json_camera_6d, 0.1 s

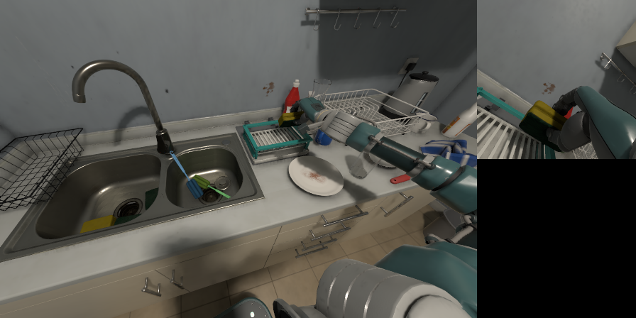R 226 -170 637, -15 9 98, -18 -98 6, 17, tips 15 30 124, 23 62 125, 6 62 125, -10 43 56, -22 42 51. Base. Head -25 44. Camera 1349, 0 -72 -70
{"arm": {"position": [0.226, -0.170, 0.637], "rotation": [-0.971, 0.171, -0.167, -0.183, -0.981, 0.057], "gripper": 0.017, "thumb": [0.015, 0.030, 0.124], "index": [0.023, 0.062, 0.125], "middle": [0.006, 0.062, 0.125], "ring": [-0.010, 0.043, 0.056], "little": [-0.022, 0.042, 0.051]}, "base": [0.000, 0.000, 0.000], "head": [-0.437, 0.767]}

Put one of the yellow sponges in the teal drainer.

{"arm": {"position": [0.228, -0.169, 0.639], "rotation": [-0.969, 0.174, -0.174, -0.185, -0.982, 0.049], "gripper": 0.003, "thumb": [0.016, 0.041, 0.121], "index": [0.022, 0.056, 0.124], "middle": [0.006, 0.058, 0.123], "ring": [-0.011, 0.044, 0.056], "little": [-0.021, 0.042, 0.051]}, "base": [0.000, 0.000, 0.000], "head": [-0.437, 0.767]}
